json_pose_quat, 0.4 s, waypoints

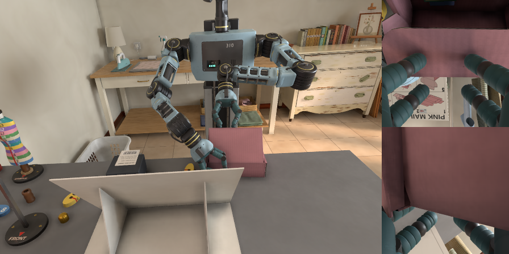R 622 -20 815, 23 64 -73, -19 76 61, 17, tips 18 -17 131, 19 16 131, -19 16 131, -19 -17 131. L 485 6 934, 72 1 -69, -1 100 0, 36, tips 18 26 131, 19 -26 131, -19 -25 131, -19 25 131. Base. Camera 1250 -34 1332, -88 -11 -47, -9 99 -6
{"right": {"position": [0.622, -0.020, 0.815], "rotation": [0.141, -0.053, 0.929, 0.339], "gripper": 0.017, "thumb": [0.018, -0.017, 0.131], "index": [0.019, 0.016, 0.131], "middle": [-0.019, 0.016, 0.131], "ring": [-0.019, -0.017, 0.131]}, "left": {"position": [0.485, 0.006, 0.934], "rotation": [0.393, -0.003, 0.920, 0.002], "gripper": 0.036, "thumb": [0.018, 0.026, 0.131], "index": [0.019, -0.026, 0.131], "middle": [-0.019, -0.025, 0.131], "ring": [-0.019, 0.025, 0.131]}, "base": [0.000, 0.000, 0.000]}

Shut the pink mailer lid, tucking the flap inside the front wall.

{"right": {"position": [0.620, -0.019, 0.815], "rotation": [0.141, -0.051, 0.929, 0.339], "ring": [-0.019, -0.016, 0.131]}, "left": {"position": [0.484, 0.010, 0.903], "rotation": [0.393, 0.000, 0.920, 0.002], "gripper": 0.033, "index": [0.019, -0.023, 0.132], "ring": [-0.019, 0.026, 0.131]}}
